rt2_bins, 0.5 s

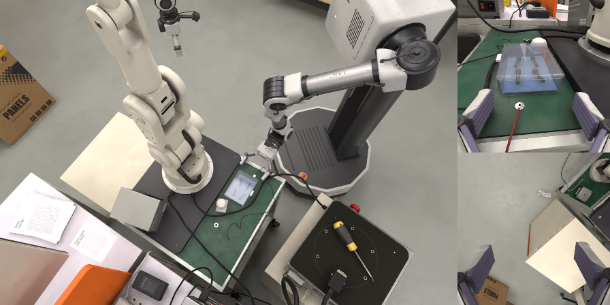R 680 -249 276, 0 0 -100, 0 100 0, 96. L 506 240 14, 78 61 -17, 62 -79 0, 95. Camera 645 680 1174, -5 -43 -90, -97 23 -5

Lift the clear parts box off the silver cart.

0 128 128 128 128 128 128 0 136 136 129 128 128 128 0
